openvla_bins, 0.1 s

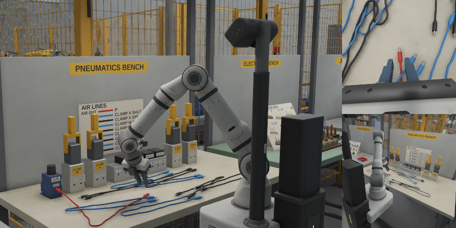R -121 288 1853, 23 79 57, 89 6 -45, 24. Base. Camera 633, 0 -99 -15

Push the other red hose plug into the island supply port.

128 131 129 128 129 128 56 128 128 128
